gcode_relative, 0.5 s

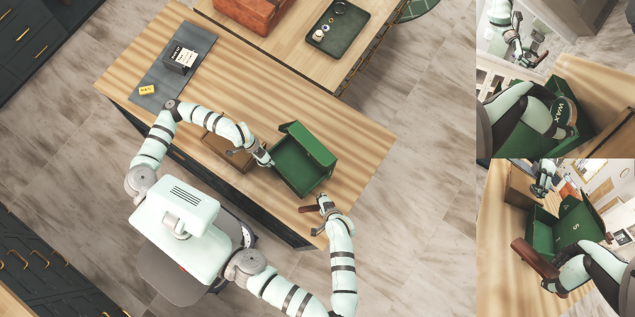R 401 -323 148, 1 0 -100, 73 68 1, 29, tips 12 18 104, 17 59 105, 3 61 105. L 425 -42 145, 20 0 -98, 4 100 0, 51, tips 13 -7 105, 18 -71 106, 4 -70 105. Base. Camera 103 -227 1444, 20 20 -96, 60 -80 -4

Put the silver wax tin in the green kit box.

T1 G91 G1 X-0.2 Y1.0 Z0.5 A0.0 B0.0 C0.0 S14.5
T2 G91 G1 X-0.1 Y1.3 Z0.1 A0.0 B0.0 C0.0 S36.3
M100 (base) 5.4 -26.8 0.9
